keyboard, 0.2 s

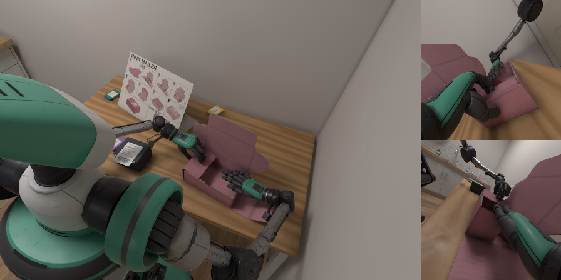R 164 928 529, -46 87 18, -65 -46 60, 27, tips 49 106 73, 27 143 97, 5 153 102, -18 145 97, -40 123 83. L -7 863 660, 49 84 -25, -74 55 38, 41, tips 15 -17 125, 24 -73 125, 6 -73 125, -10 -40 66, -21 -39 60. Base. Camera 937, 5 74 67, 100 -6 0

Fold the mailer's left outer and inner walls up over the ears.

R> z2 thumb 0 -1 1 L> x17 thumb 0 -3 0 index 0 1 0 ring 0 0 -2 little 0 0 -3
